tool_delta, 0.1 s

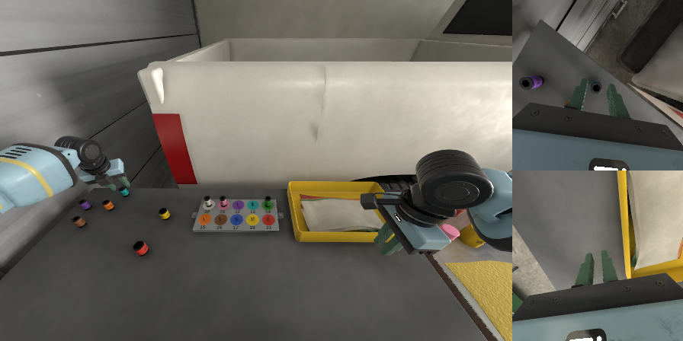R 295 386 192, 0 100 -1, 0 1 100, 15. L -518 460 462, -12 95 28, 91 -1 41, 36. Base. Head 0 40. Camera 515, 0 64 77, 100 0 0

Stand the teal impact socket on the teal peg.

R500500500 L495499518 B500500500 E500500
